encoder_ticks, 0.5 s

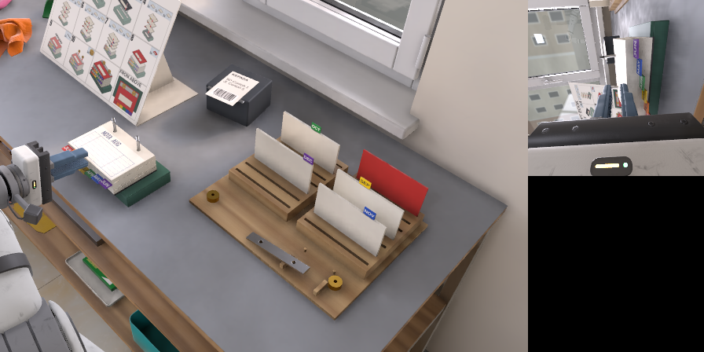R joints -69 55 116 -100 78 81, 436 377 95, 97 -17 -18, -18 2 -98, 13. Torso joints 480. Camera -30 -309 826, 62 36 -70, 56 -83 6
1264,2679,3368,913,2936,2971,13,480

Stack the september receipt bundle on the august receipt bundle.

1407,2512,3465,904,2726,2828,16,480
